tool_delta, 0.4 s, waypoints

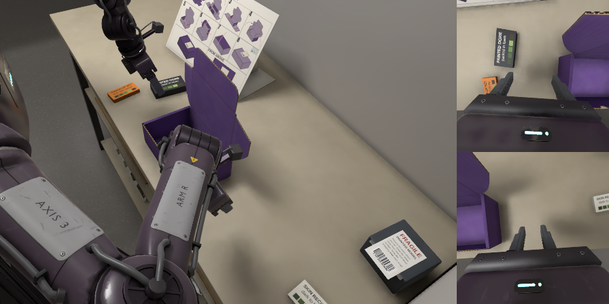R 25 697 454, 36 90 23, 53 0 -85, 32. L -180 705 865, 31 94 13, 49 -4 -87, 82. Base. Camera 1665, 4 76 65, 100 -6 0

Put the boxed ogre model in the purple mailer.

R497531501500500500500 L538431541502488504500 B500500500
